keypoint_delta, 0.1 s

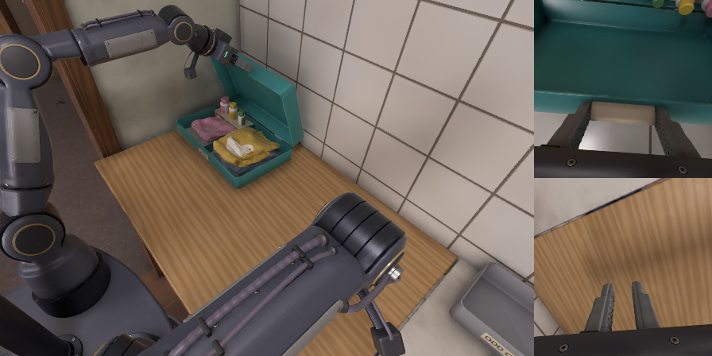R 128 459 211, 15 97 21, -90 23 -38, 20. L -64 386 854, 61 60 51, -64 0 77, 70. Base. Camera 670, 2 71 71, 100 -3 0

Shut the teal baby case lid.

R500500500 L481505484498506493493507501 B500500500
